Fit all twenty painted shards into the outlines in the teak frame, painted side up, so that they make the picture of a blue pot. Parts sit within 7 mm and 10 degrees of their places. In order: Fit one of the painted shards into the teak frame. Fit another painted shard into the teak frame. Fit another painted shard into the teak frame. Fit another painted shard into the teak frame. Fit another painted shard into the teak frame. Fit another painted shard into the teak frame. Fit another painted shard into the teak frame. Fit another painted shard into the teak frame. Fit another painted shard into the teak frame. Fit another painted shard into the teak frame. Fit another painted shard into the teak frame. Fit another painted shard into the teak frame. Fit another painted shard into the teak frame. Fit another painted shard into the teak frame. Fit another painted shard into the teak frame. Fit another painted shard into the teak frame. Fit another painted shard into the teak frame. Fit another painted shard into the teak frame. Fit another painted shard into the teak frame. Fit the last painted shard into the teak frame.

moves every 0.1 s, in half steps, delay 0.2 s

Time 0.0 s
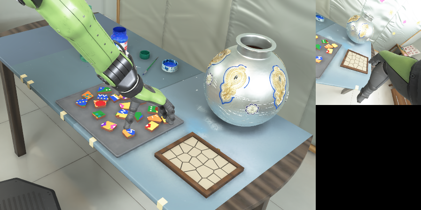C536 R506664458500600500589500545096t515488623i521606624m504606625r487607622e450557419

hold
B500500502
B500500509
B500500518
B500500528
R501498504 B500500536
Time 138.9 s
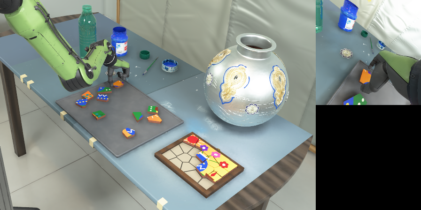C536 R472727606501600502568498574037t515511624i515583625m506544574r490540566e447666513

R500506500500500500500t500503500i500497500
Rt500508499i501492499m501500498r500500498
Rt501512498i501489498m501500497r500500497
Ri501488498
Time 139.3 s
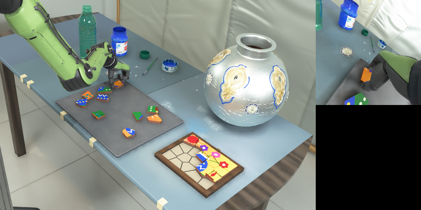C536 R472729605500600502568499573027t515517624i515576625m506543574r490540565e447666514

R500500500t501513498i501487498m500500497r500500497
Rm500500497r500500497
R500496500m500500497
R500490500m500500497r500501497
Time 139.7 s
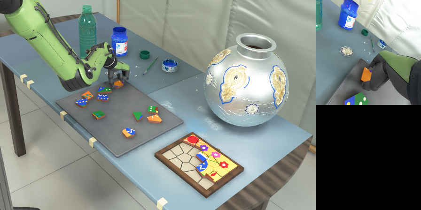C536 R472729605500600502568499573026t515518624i515575625m506544570r490540562e447666514

R500480500500500497500
R506472494501498496500m500500497r500501497
R534464466511494489500
R564460434521488482500m500500497r500501498
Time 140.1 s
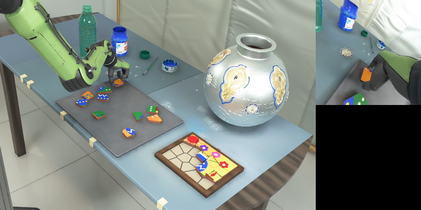C536 R472726605501600502568498574026t515518624i515575625m506544567r490541558e447666513

R578468411521478479500
R579480404516472482500
R579490404509470486500m500501499r500501499
R579492410500470489500
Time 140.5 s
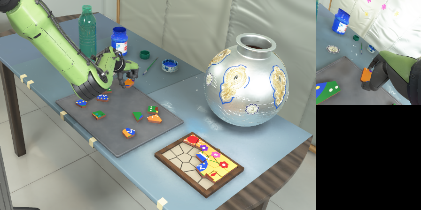C536 R489719589514598517555478581026t515518624i515575625m507544564r490542556e466656489

R584494411493472493500
R586496411489476497500
R589498411487482501500
R588500412486488506500
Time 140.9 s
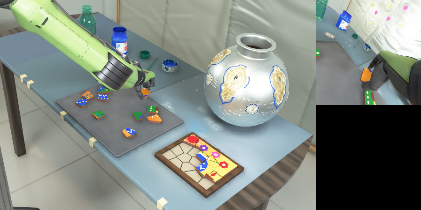C536 R505717572516597518538477590026t515518624i515575625m506545563r490543555e479639480

R589502414489498508500
R589504414493508510500
R589506411497520511500
R586506411500526511500
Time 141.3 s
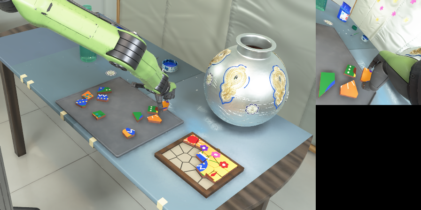C536 R526718551509599510534487593026t515518624i515575625m506545563r490543555e488622479

R568504424503524508500
R547504445504518507500
R523502472503512503500
hold
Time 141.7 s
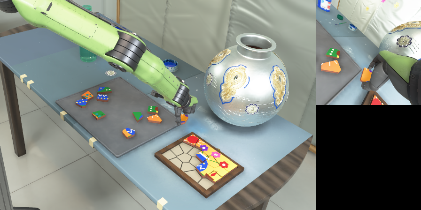C536 R540719536504599510548489587026t515518624i515575625m506545563r490543555e488623478

R500500500
R499500499500500500500
hold
hold
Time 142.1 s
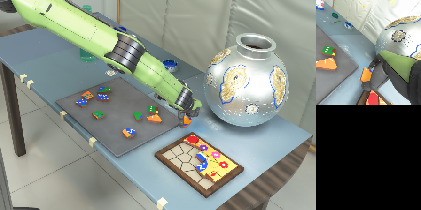C536 R542719534503599511552489585026t515518624i515575625m506545563r490543555e487624477

B500500499
B500500489
B500500472
R500500497 B500500455
R501500496 B500500447
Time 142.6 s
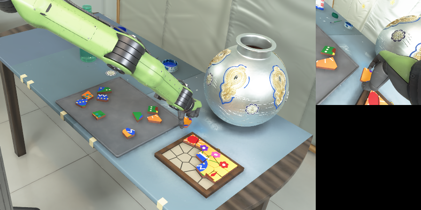C536 R542719532503599511552489584026t515518624i515575625m506545563r490543555e487624476

B500500451
B500500465
B500500485
R497498506
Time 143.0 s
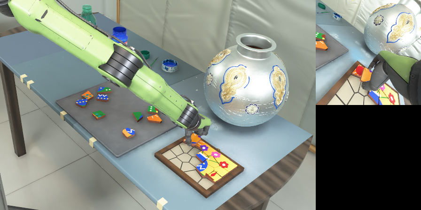C536 R549719507505599510564489576026t515518624i515575625m506545563r490543555e486624459

hold
hold
hold
hold
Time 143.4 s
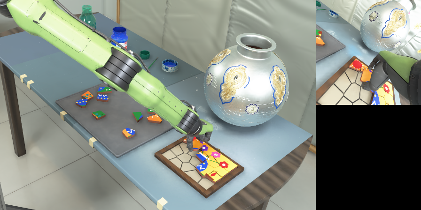C536 R550719502505599510566489575026t515518624i515575625m506545563r490543555e486624456

R496512501504500499500
R492524503508500497500
R492526503508500497500
R497520500504500496500
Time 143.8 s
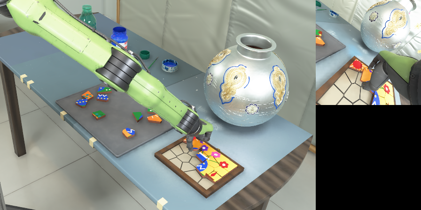C536 R549720503505599511566488575026t515518624i515575625m506545563r490543555e485625456

R499514501501500496500
R499508501501500496500
R503504503500500497500
R504504501499500496500t501510499i501490499
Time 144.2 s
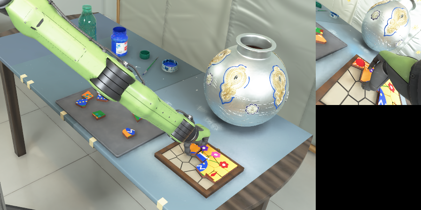C536 R548725503508599515565484574026t515518624i515575625m506545563r490543555e482632457

R504502501t500503500i500497500
R501502501t500499500i500501500
R500500500499500499500t500498500i500502500
R500500500t500497500i500503500
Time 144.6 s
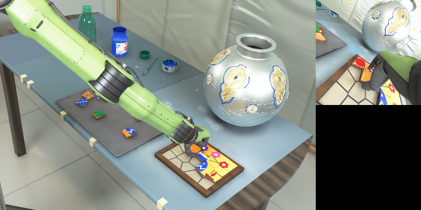C536 R549726503510598515565482574027t515518624i515576626m506545563r490543555e481633457

R500498500500500500500t500497500i500503500
Rm500499502r500499502
Rm500499506r500499505
R499500499t500499500i500501500r500499506
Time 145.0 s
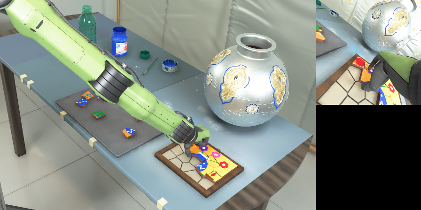C536 R549726503511598514565482574032t515515624i515579626m506545563r490543555e481634457

R497498497499500501500m500500506r500499505
R496496496499500504500m500500506r500499505
R496492496499500504500r500499504
R497484497497500506500r500499503
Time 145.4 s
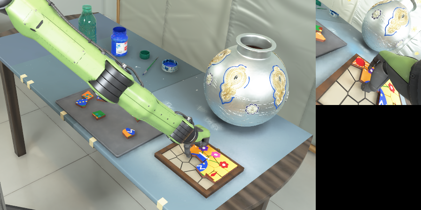C536 R549726503510599514565483574033t515513624i515580625m506543569r490542561e481633457

R496474507494498506500t500497500i500503500
R479464538483486500500
R453462572472474491500r500500501
R433474592475478483500
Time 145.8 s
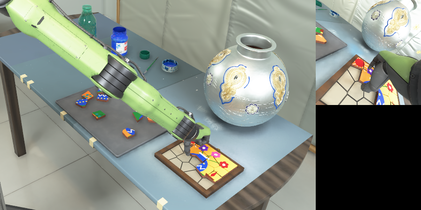C536 R548722503506599512565487575034t515513624i515581625m506543574r490540565e484628456

R424488593484488479500
R424496588497506480500
R428500581506522483500
R432506579510536490500
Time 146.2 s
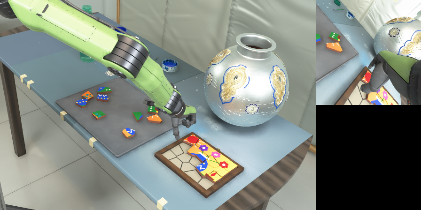C536 R536717520517599497553494584037t515511624i515583625m506543574r490540566e490616459

R436510583511546497500
R441516588506554503500
R446516585499554513500
R453514569494544514500
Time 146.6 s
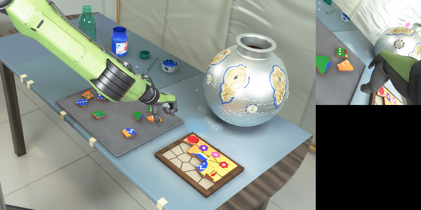C536 R522718537523597497571485569037t515511624i515583625m506543574r490540566e480636459

R466508548491532514500
R482504524494516508500
hold
R500500497500500500500
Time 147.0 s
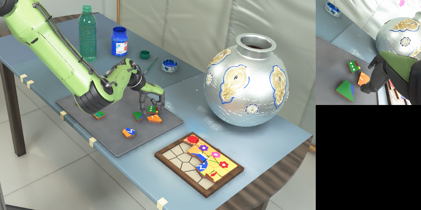C536 R511721551512599488590494542037t515511624i515583625m506543574r490540566e467657475

hold
R501502499500502500500
R510514487497506500500
R518526476496508501500
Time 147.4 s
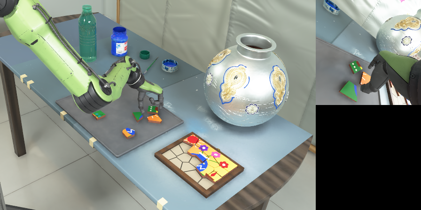C536 R510721552510599487591496540037t515511624i515583625m506543574r490540566e466658477

R514526480
R504520493499502501500t500503500i500497500
R500516500500500503500t501505500i501496500r500500499
R500514503t500503500i500497500r500500499
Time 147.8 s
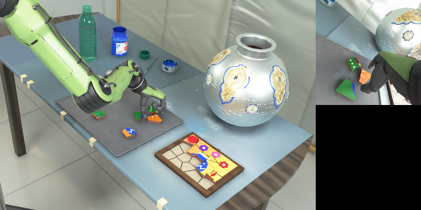C536 R512725549509598485593497537037t515511624i515583625m506543574r490540566e466658477

R500510500t500510500i500491500r501500500
R501506499t500502500i500496500r500500501
Rt501507499i501492499m500500498r500500498
Rt501511498i502489498m500500497
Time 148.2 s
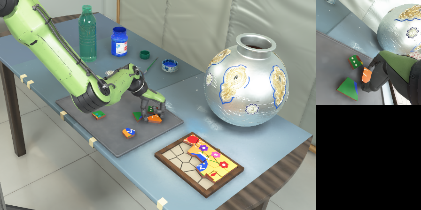C536 R512729549508599485593499537028t515517625i515576626m506543574r490540566e465659478

Rt500513498i501489498m500500497r500500497
Rt500514498i501487498m500500497r500500497
Rm500500497r500500497
R500496500m500500497r500500497
R500490500t501513498m500500497r500500497
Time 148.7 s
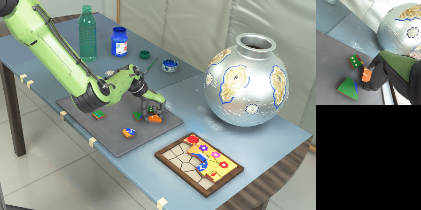C536 R513729549508599485593499537026t515518624i515575625m507543570r490540562e465659478

R500480500500500497500
R501470499499504496500m500500497r500501497
R518460482494522494500
R537454466490544493500
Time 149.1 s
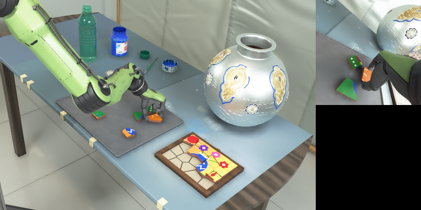C536 R513727548509598485593498537026t515518624i515575625m507544567r490540559e465658478

R551462455490556493500m500501498r500501499
R554476449492562494500
R557486446494562492500
R555492445497562492500m500501499r500501499
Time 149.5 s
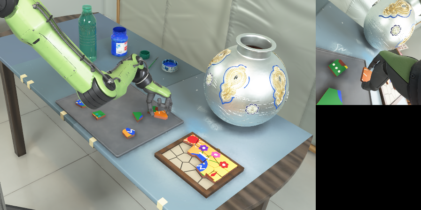C536 R521718541507597476600494505026t515518624i515575625m507544564r490542557e470655483

R557500441500562489500
R555504442504560487500
R545506452504550487500
R530504465504534490500
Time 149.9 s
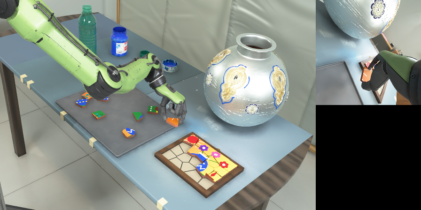C536 R533718529501596473591488460027t515518624i515575625m507545563r490543556e472652491

R514502480503518494500
hold
hold
hold
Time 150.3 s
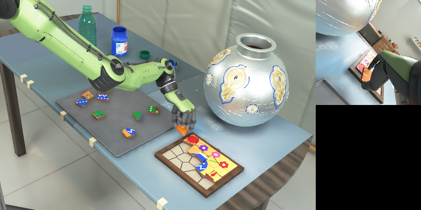C536 R539719523501597476579484441027t515518624i515575625m507545562r490543556e473651495

hold
hold
B500500495
R500498500 B500500483
B500500471
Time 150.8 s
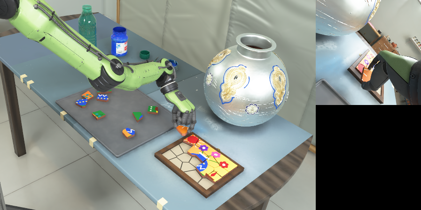C536 R538719523501597476579484441027t515518624i515575625m507545562r490543556e473651495

R501500496 B500500470
B500500483
R499500501
R497498506
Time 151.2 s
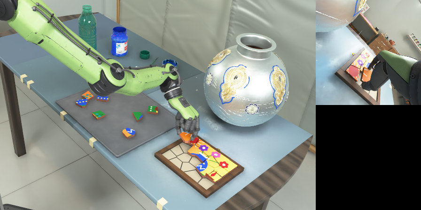C536 R541719511500597475575484436027t515518624i515575625m507545562r490543556e475651488

hold
hold
hold
R497512500501500501500
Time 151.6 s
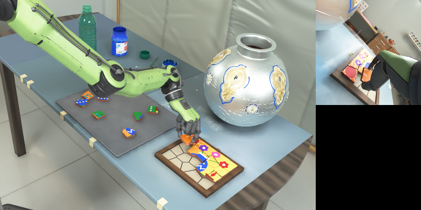C536 R542719511500597476575484435027t515518624i515575625m507545562r490543556e475651487

R494524503504502501500
R496524504504502501500
R499518501504500501500
R500514500
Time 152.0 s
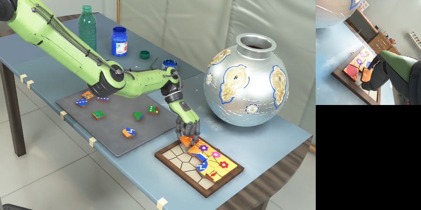C536 R541721511499597477574486435027t515518624i515575625m507545562r490543556e474651488

R500510500
R503504500
R504502501501500499500t502510499i501491499
R504502501t500503500i500497500
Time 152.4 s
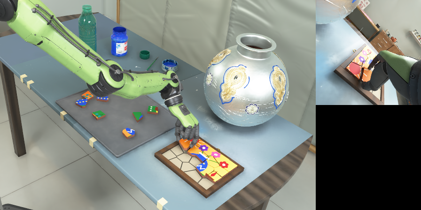C536 R541725511498598479575488435027t515518624i515575625m507545562r490543556e473652489

Rt500499500i500501500
R500502500500500500500t499498500i500502500
Rt499497500i500503500
Rt500497500i500503500
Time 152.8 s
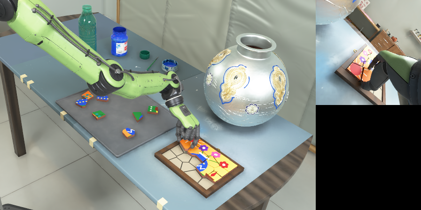C536 R542725511498598480575488434029t515517625i515576626m507545562r490543556e473652490

Rt500497500
Rt500497500
hold
R496498501t500497500
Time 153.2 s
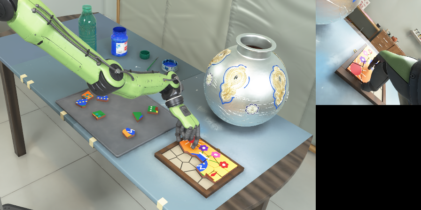C536 R542725511498598480575488434033t515514624i515580626m507545562r490543556e474651490

R494496503
R494494503t500499500m500499503r500499503
R496490504499500499500t500501500m500498507r500499505
R497480503497500500500m500498507r500499505
R492472511494494500500t500502500m500500506r500499506
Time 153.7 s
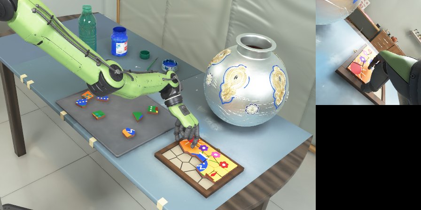C536 R541725512498598480574488434035t515512624i515580626m507545563r490543556e473652489

R477466528493482504500m500500506r500499505
R463474542494468508500r500499505
R453494552499458513500
R455514551501458513500
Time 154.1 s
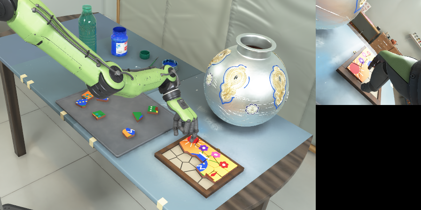C536 R538718516499597476580487442033t515514625i515580626m507543573r490541564e473652485

R465520541504466510500
R479516527503478506500
R490510513503490503500
hold
